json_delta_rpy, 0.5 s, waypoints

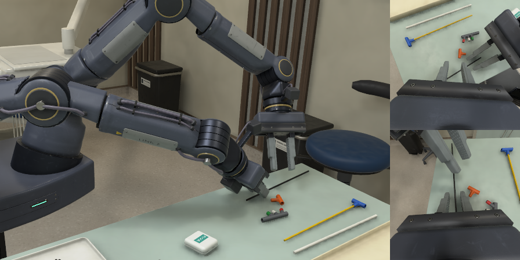R 479 439 18, 0 72 -70, 100 0 0, 26. L 494 503 65, 46 -33 -82, -59 -81 0, 30. Camera 1062 -329 513, -67 65 -35, 68 73 4

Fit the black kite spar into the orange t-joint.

{"right": {"position": {"x": 0.0, "y": 2.3, "z": -2.6}, "rotation": {"roll": 0.1, "pitch": 0.0, "yaw": -0.1}, "grip": 0.00}, "left": {"position": {"x": 0.0, "y": -0.1, "z": 0.0}}}
